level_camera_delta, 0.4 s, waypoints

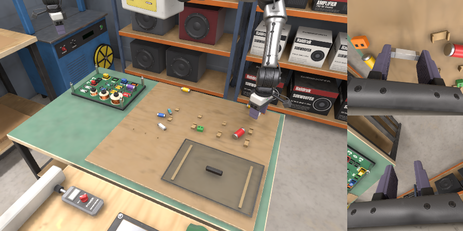R -620 516 1303, 0 100 -1, -52 1 86, 32. L 357 672 790, 1 100 0, -76 0 -65, 47. Base. Camera 744, 0 66 75, 100 0 0

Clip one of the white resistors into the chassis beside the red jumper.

R500500500 L359497548501522501490 B500500500
